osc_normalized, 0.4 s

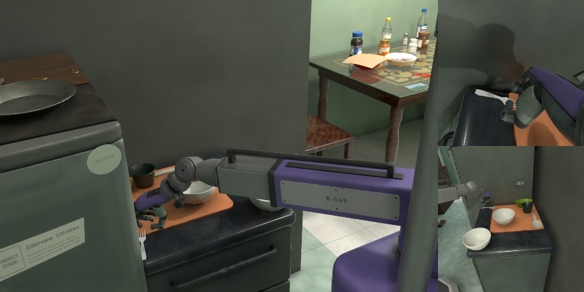R 584 489 55, 7 12 -99, 48 87 14, 6, tips 17 30 104, 18 66 105, 6 36 87, -8 31 78, -18 32 70. Camera -456 718 827, 82 -37 -45, -43 -90 -5

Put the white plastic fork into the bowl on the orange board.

[0.000, 0.103, -0.203, 0.000, 0.000, 0.000, 0.87, 0.000, 0.000, 0.000, 0.000, 0.000, 0.000, 0.000, 0.000, 0.000, 0.000, 0.000, 0.000, 0.000, 0.000, 0.000]
